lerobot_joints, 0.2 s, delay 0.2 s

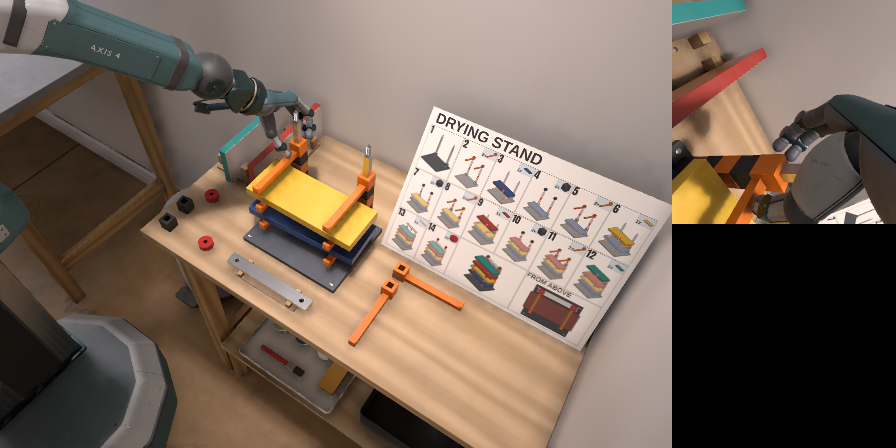R joints -61 43 84 9 -39, 409 609 174, 44 1 -90, -3 100 0, 47, tips 14 15 123, 24 77 125, 6 77 125. Torso joints 608. Base. Camera 897 40 874, -35 50 -79, 82 57 1
{"j1.pos": -61.0, "j2.pos": 43.4, "j3.pos": 83.9, "j4.pos": 8.6, "j5.pos": -39.5, "grip.pos": 49, "thumb_x.pos": 14.3, "thumb_y.pos": 15.1, "thumb_z.pos": 123.4, "index_x.pos": 24.0, "index_y.pos": 76.7, "index_z.pos": 125.1, "middle_x.pos": 6.2, "middle_y.pos": 77.2, "middle_z.pos": 124.6, "t1.pos": 608.4, "forward.pos": 0.0, "left.pos": 0.0, "turn_left.pos": 0.0}

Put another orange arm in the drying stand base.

{"j1.pos": -61.3, "j2.pos": 42.6, "j3.pos": 84.3, "j4.pos": 9.0, "j5.pos": -39.2, "grip.pos": 54, "thumb_x.pos": 16.5, "thumb_y.pos": 10.8, "thumb_z.pos": 125.0, "index_x.pos": 23.9, "index_y.pos": 76.8, "index_z.pos": 125.0, "middle_x.pos": 6.3, "middle_y.pos": 77.4, "middle_z.pos": 125.6, "t1.pos": 608.4, "forward.pos": 0.0, "left.pos": 0.0, "turn_left.pos": 0.0}
